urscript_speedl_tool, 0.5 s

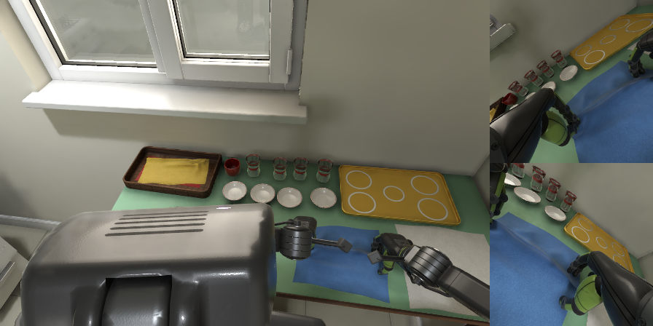R 336 804 393, -9 100 3, 13 -1 99, 47, tips 15 15 124, 23 77 126, 6 77 125, -10 40 66, -21 40 59. L 144 776 429, 13 99 -1, -22 2 -98, 0, tips 14 -36 122, 22 -40 122, 7 -48 123, -10 -43 56, -22 -42 51. Base. Camera 819, -3 71 70, 100 5 0

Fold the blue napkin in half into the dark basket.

speedl(in_tool([0.000, 0.000, 0.000, 0.00, 0.00, 0.00]), a=5) # right
rq_move(185) # right
set_thumb([0.000, 0.010, 0.000]) # right
set_index([0.000, -0.019, 0.000]) # right
set_middle([0.000, -0.014, 0.001]) # right
set_ring([0.000, 0.000, 0.000]) # right
set_little([0.000, 0.000, 0.000]) # right
speedl(in_tool([0.000, 0.000, 0.000, 0.00, 0.00, 0.00]), a=5) # left
rq_move(255) # left
set_thumb([0.000, 0.000, 0.000]) # left
set_index([0.000, 0.000, 0.000]) # left
set_middle([0.000, 0.000, 0.000]) # left
set_ring([0.000, 0.000, 0.000]) # left
set_little([0.000, 0.000, 0.000]) # left
set_base([0.000, 0.000, 0.000])
